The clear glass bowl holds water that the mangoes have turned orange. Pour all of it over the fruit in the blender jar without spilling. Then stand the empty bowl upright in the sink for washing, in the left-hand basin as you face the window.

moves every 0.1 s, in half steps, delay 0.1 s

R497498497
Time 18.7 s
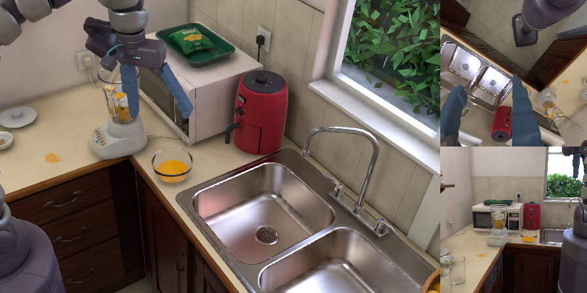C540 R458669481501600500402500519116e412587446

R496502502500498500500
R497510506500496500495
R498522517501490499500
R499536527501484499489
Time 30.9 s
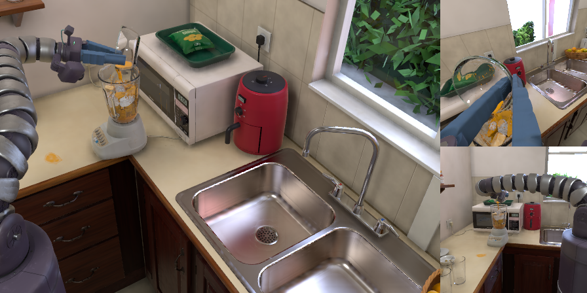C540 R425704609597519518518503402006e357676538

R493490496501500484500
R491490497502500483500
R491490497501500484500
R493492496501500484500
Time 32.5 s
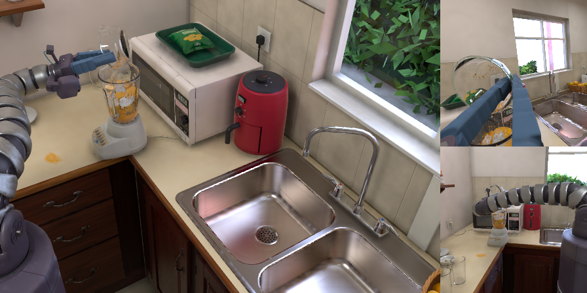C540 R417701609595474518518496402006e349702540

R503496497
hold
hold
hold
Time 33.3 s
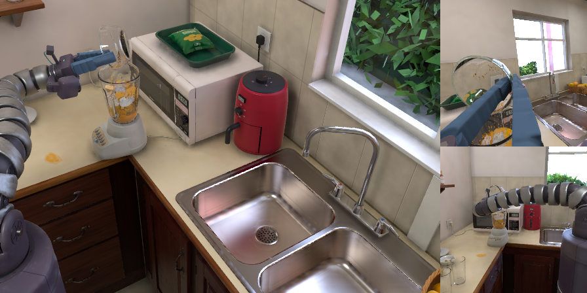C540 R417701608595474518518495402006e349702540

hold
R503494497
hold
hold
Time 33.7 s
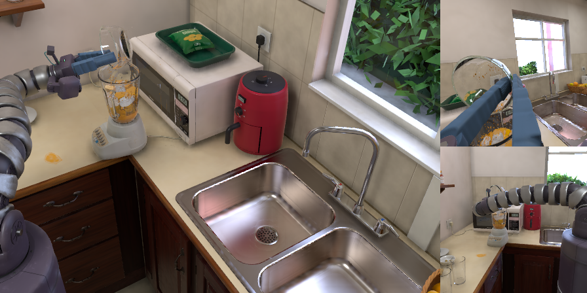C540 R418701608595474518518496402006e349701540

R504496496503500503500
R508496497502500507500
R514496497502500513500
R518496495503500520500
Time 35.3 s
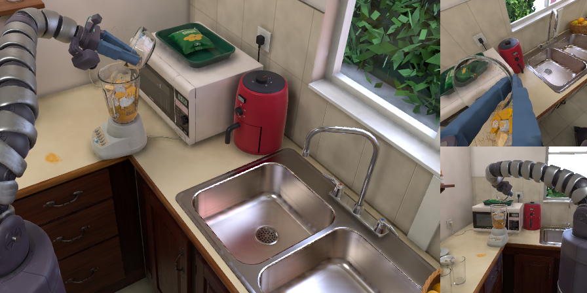C540 R438704608583553519516511402006e371656535

R542502490511498535500
R545504488512498536500
R542508488512498536500
R541506483512500536500
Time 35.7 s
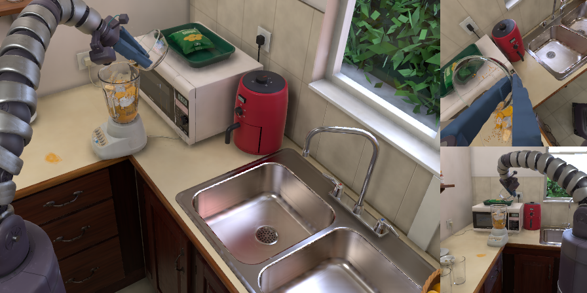C540 R447706607564573524513521403006e385641530

R536514471509502534500
R531524458508506532500
R524530446505510532500
R518534432501512534500
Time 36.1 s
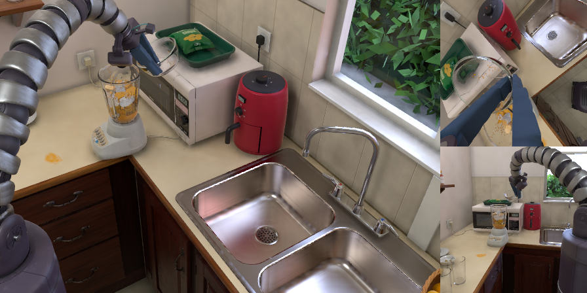C540 R455711600544586528504529404006e402633523

R512544420497514533500
R511550413497516533500
R511550413497518533500
R515548415497518530500
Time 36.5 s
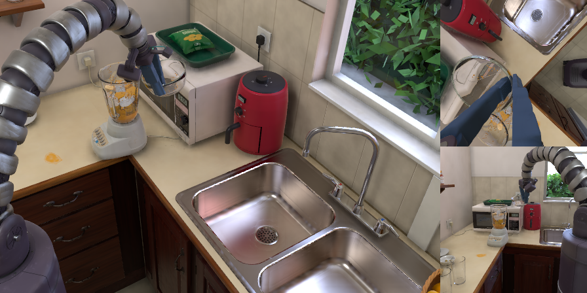C540 R459722583523595522487526404006e416630514

R525548424498518526500
R537550433498520520500
R551554444499522513500
R561554453499522507500
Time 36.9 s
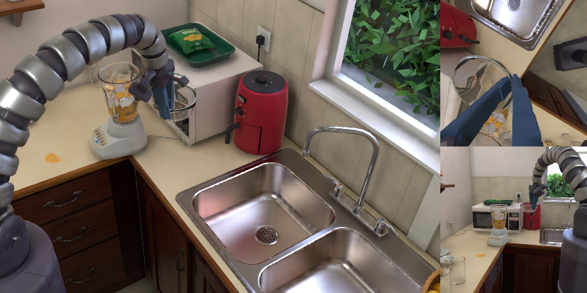C540 R466734567508598517469519407006e431633506

R570554459500522503500
R575554464501524499500
R580556465503524497500
R581554467503524497500
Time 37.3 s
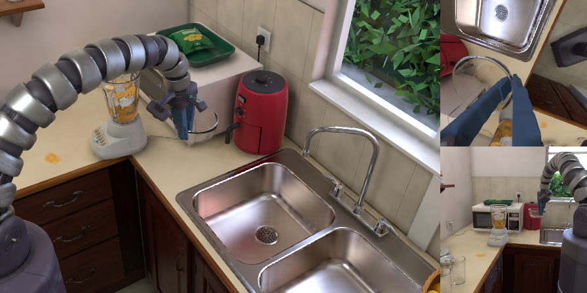C540 R482748559507599515452516414006e442643504

R580556465503524497500
R581558464501524496500
R584554467503522494500
R581556467503524494500e533580509
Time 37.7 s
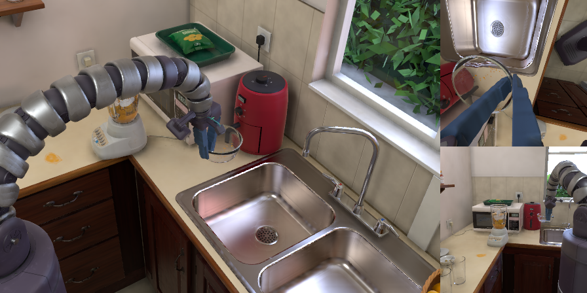C540 R500762551509599513437516424006e453656504

R583554465503524494500e531586508
R581556464501524496500e538592506
R580552465501522496500e544588500
R577544468501518496500e545586493
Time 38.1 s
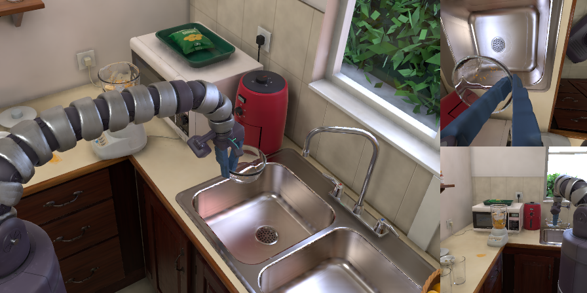C540 R519775544511599511424516437006e461676504

R573532470503514494500
R563524474504510496500
R552514480
R536508485
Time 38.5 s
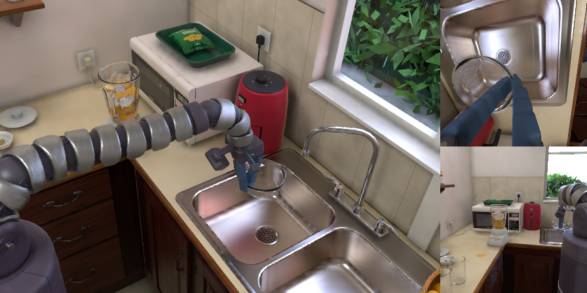C540 R533784538513599510419517444006e472694501

R525500491503500497500
R513498493
hold
hold
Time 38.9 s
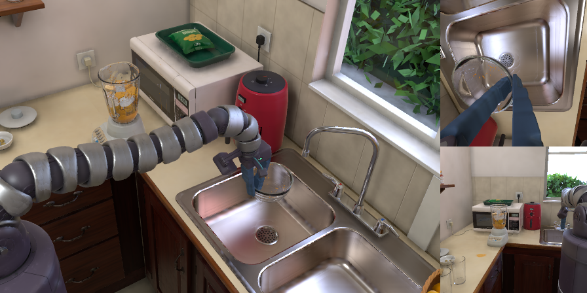C540 R538785536514599510419517444006e478701496

hold
R499492499500500497500
hold
hold
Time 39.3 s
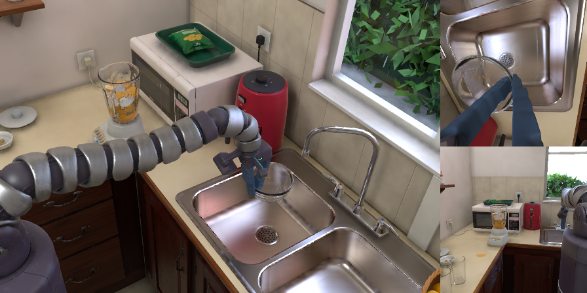C540 R539785536514598510419517444006e478701496

R499494499
hold
R499496499
R499502499e508506497
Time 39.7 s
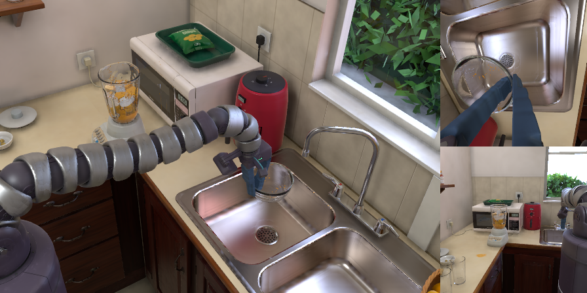C540 R539785536514598510419517444006e478701496

R499512499e508516497
R497522497e504530498
R496530499e503534500
R497518500e503530500
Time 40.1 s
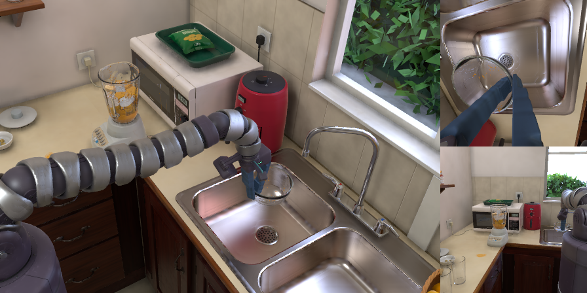C540 R539791536514599510419517444006e479706496

R497508500
Re503510500
Re506498500
Re507492498
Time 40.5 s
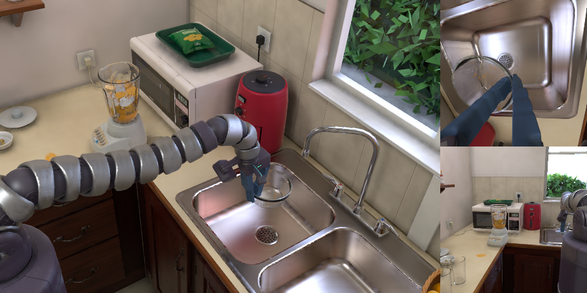C540 R539793536514598510419517444006e479710496

Re507496498
Re507496498
R499494499e507496498
Re507496498
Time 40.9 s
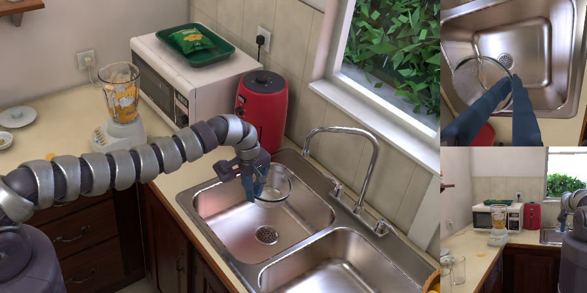C540 R539793536514599510419517444006e479710496

Re506498500
Re503500500
Re504498501
Re503500500
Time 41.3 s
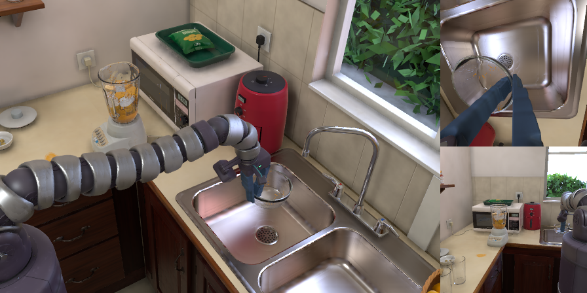C540 R538793536514599510419517444006e479709496

Re503502500
Re503502500
Re503502500
Re503502500
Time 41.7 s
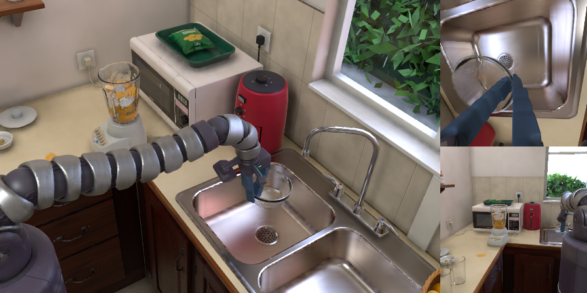C540 R539793536514599510419517444006e479709496

Re503502500
R496494496
hold
hold
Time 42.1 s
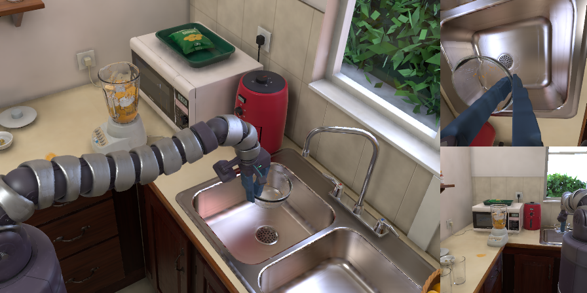C540 R538793536514599510419517444006e479710495

R499494501
R497500500e510468504
R497506500e511466503
R499502499e510490498
